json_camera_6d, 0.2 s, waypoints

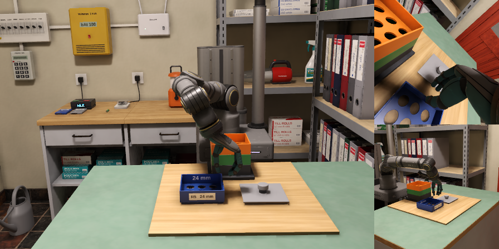R 105 127 1038, -12 95 29, 99 15 -8, 22, tips 12 22 105, 18 56 105, 3 56 105. Base. Camera 467, -3 -97 -25
{"arm": {"position": [0.105, 0.127, 1.038], "rotation": [0.114, -0.282, 0.953, 0.987, 0.145, -0.075], "gripper": 0.022, "thumb": [0.012, 0.022, 0.105], "index": [0.018, 0.056, 0.105], "middle": [0.003, 0.056, 0.105]}, "base": [0.000, 0.000, 0.000]}

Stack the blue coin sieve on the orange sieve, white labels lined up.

{"arm": {"position": [0.101, 0.138, 1.038], "rotation": [0.025, -0.250, 0.968, 0.991, 0.130, 0.009], "gripper": 0.022, "thumb": [0.012, 0.021, 0.105], "index": [0.018, 0.056, 0.105], "middle": [0.003, 0.056, 0.105]}, "base": [0.000, 0.000, 0.000]}
